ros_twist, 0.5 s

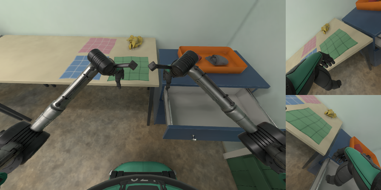R 524 -119 884, 0 -1 -100, 100 -2 0, 55, tips 15 12 124, 21 82 125, 4 82 125, -13 83 122, -27 85 109. L 531 121 885, 0 0 -100, -100 2 0, 56, tips 15 -11 125, 21 -82 125, 4 -82 125, -12 -83 121, -28 -85 109. Base. Head 0 45. Camera 136 4 1284, 61 0 -79, 0 -100 0

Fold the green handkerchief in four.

right_twist: {linear: {x: 0.000, y: 0.000, z: 0.000}, angular: {x: 0.00, y: 0.00, z: 0.00}}
right_gripper: {position: 0.055}
right_thumb: {thumb_x: 0.000, thumb_y: 0.000, thumb_z: 0.000}
right_index: {index_x: 0.000, index_y: 0.000, index_z: 0.000}
right_middle: {middle_x: 0.000, middle_y: 0.000, middle_z: 0.000}
right_ring: {ring_x: 0.000, ring_y: 0.000, ring_z: 0.000}
right_little: {little_x: 0.000, little_y: 0.000, little_z: 0.000}
left_twist: {linear: {x: 0.000, y: 0.000, z: 0.000}, angular: {x: 0.00, y: 0.00, z: 0.00}}
left_gripper: {position: 0.056}
left_thumb: {thumb_x: 0.000, thumb_y: 0.000, thumb_z: 0.000}
left_index: {index_x: 0.000, index_y: 0.000, index_z: 0.000}
left_middle: {middle_x: 0.000, middle_y: 0.000, middle_z: 0.000}
left_ring: {ring_x: 0.000, ring_y: 0.000, ring_z: 0.000}
left_little: {little_x: 0.000, little_y: 0.000, little_z: 0.000}
cmd_vel: {linear: {x: 0.009, y: 0.068}, angular: {z: 0.004}}
head: {pan: 0.00, tilt: 0.00}
